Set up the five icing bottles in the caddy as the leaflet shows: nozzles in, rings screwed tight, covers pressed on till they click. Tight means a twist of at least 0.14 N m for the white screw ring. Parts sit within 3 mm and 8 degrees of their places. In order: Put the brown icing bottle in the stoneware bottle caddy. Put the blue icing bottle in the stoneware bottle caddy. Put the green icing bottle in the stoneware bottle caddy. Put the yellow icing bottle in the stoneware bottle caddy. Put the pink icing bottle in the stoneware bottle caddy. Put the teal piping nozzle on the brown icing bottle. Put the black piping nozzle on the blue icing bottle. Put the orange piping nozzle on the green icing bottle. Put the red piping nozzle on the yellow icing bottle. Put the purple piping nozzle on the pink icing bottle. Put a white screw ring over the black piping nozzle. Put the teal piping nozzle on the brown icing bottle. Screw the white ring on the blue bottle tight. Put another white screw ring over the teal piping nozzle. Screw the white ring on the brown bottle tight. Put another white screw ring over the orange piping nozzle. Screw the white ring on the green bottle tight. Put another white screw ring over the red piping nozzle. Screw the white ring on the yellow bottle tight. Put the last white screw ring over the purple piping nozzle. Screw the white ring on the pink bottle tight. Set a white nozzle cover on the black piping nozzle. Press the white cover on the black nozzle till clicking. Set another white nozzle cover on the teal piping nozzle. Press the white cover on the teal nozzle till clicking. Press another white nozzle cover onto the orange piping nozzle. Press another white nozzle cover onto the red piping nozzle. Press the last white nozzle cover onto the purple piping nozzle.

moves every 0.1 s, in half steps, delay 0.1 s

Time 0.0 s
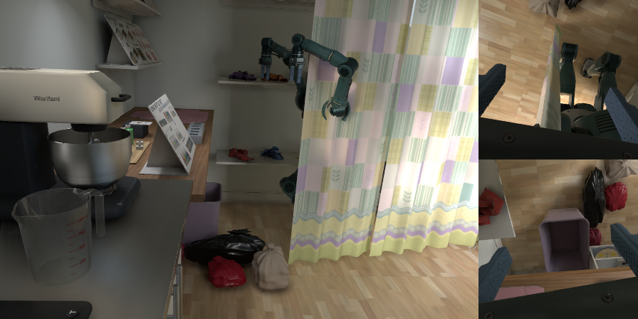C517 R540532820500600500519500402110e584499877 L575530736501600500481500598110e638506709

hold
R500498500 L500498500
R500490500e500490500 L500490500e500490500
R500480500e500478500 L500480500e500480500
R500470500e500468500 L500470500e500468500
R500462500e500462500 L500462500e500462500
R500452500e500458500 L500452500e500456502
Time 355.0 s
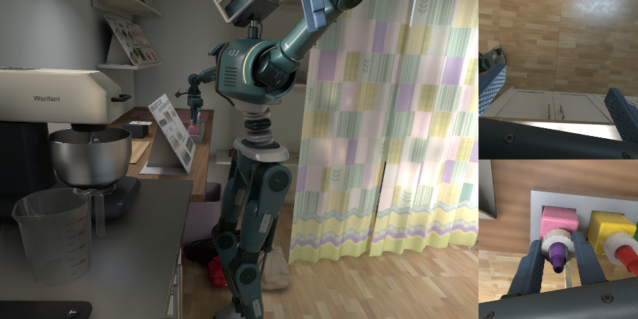C517 R442585701500600501472499596032e511501709 L538482432532595498492500400110e565453489

R499500498498612501500
R499500498500610500500e506514499
R499500498500610500500
R499500498498610501500e503516498
R500500500498610501500
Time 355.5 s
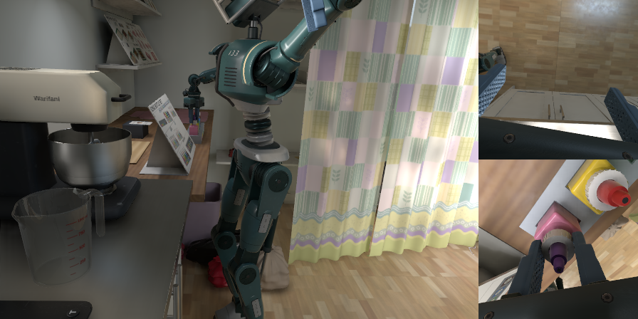C517 R442586701500600501567499575032e512505709 L538482432532595498493500400110e565453490

R498500501498612501500e509520495
R498500501498612501500
R497500499500610500500e503518498
R497500499500610500500
R498500501500610500500e507524496
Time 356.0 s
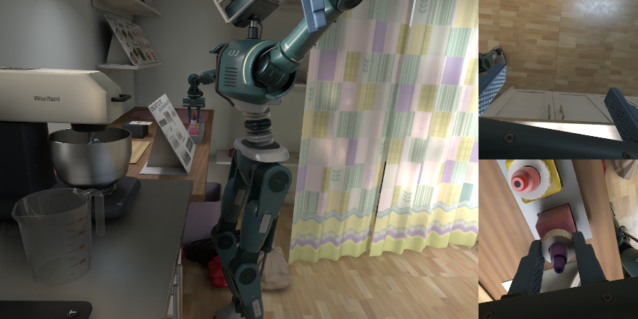C517 R442586701501600500599499484032e513509708 L538482432532595498493500400110e565453489

R500500500500610500500
R500500500500608500500e509524495
R500500500501586502500
R500500500500560500500
R498500501500532500500
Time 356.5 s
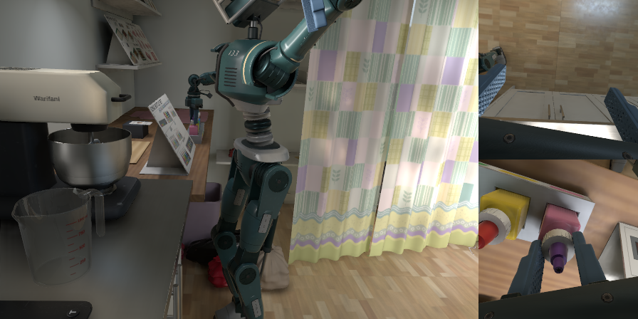C517 R442586701500600500554500416032e515514708 L538482432532595498492500400110e565453489

hold
hold
R500498500501496502510
R500498500501486502500
R500498500501450502500e500492500
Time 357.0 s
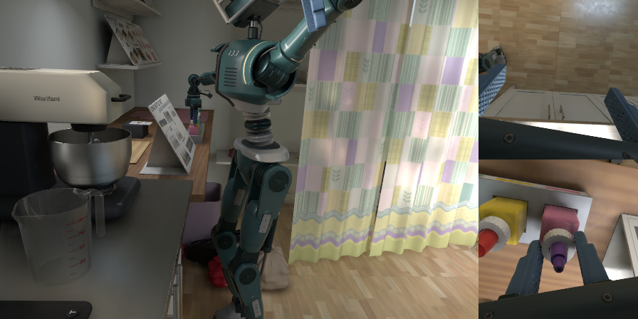C517 R442586701500600500544500410040e515514707 L538482432532595498492500400110e565453490

R500500500500412500500
R500500500500390500500e495486503
R500500500501384502500
R500500500501382502500e497484502
R502500499500382500500
